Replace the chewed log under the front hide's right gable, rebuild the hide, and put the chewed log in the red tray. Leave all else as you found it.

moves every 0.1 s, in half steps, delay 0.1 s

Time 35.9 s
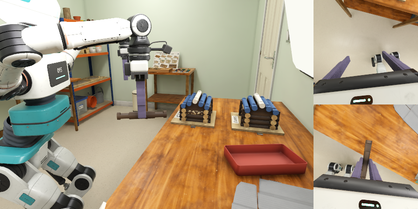C517 R487555407500600499508499400023e420499375 L448550562500600500508500400128e381481596

B467499540
R499500498 L501500497 B476499530
B486500518
R503502496 L504502498 B495500508
L504502500 B506500508
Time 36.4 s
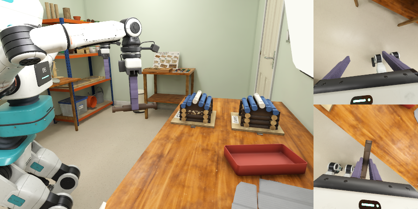C517 R479555424501600500522499403023e417499383 L419550572500600500522500402128e348481596

R501502497 B518500518
R501502502 B529501532
R503502505 B539502544
L499502503 B548503554
B555503562
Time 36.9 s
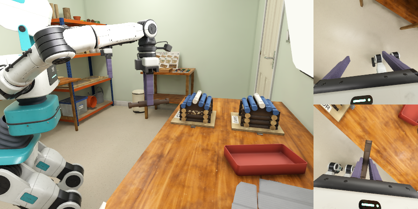C517 R495555441500600500531500405023e437499395 L421550583500600500531500405128e348481600

R501500502 B560503568
B562504570
L498500501 B562504570
B560504568
B556504564
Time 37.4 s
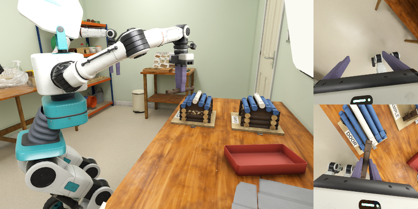C517 R530555496500600500555500416023e486499436 L422550614500600500555500416128e347481612

L500500500 B549503556
B541502546
B531501535
L501498497 B519501522
R500498496 B508500509
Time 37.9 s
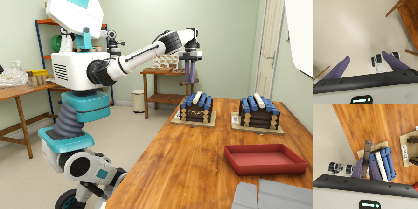C517 R547555544500600499571499429023e516499477 L417550638500600500570500429128e344481621

L501498497 B502500497
B504500488
B508500479
R502502499 B513499470
L502500499 B517499462
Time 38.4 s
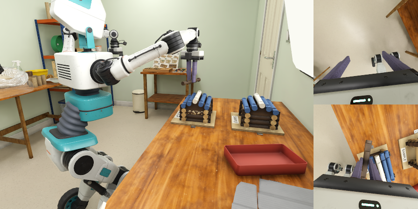C517 R550555544501600500569500428023e518499477 L422550640500600500569500428128e349481624

R501500497501502502500 B520499454
B522499447
B525499441
L502500499 B528499435
B529498430
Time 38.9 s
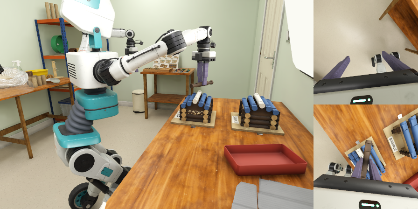C517 R562555521500600500554500416023e517499461 L455550640500600500554500416128e380481638

B530498426
R499500498 B532498424
R499500498 B533497422
R502502499498500501500 B533497421
R501500497 L501498497 B532498421
